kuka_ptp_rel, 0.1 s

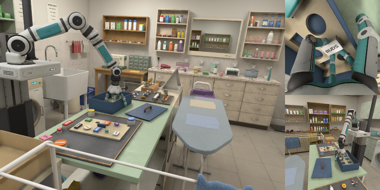R joints -40 57 89 6 36 131, 490 381 40, -6 2 -100, -10 -99 -2, 41, tips 0 -31 146, 89 -29 145, 17 22 146, -16 22 147, -89 -29 145. Torso joints 835. Base. Camera 1086 -906 519, -27 92 -27, 95 30 7

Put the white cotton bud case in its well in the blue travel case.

GRIP(52.3)
SET_thumb({thumb_x 0.0, thumb_y -2.2, thumb_z -0.2})
SET_index({index_x 5.6, index_y -1.6, index_z -3.1})
SET_middle({middle_x 1.3, middle_y 2.4, middle_z 0.0})
SET_ring({ring_x -2.2, ring_y 3.4, ring_z 0.0})
SET_little({little_x -4.6, little_y -1.5, little_z -2.6})
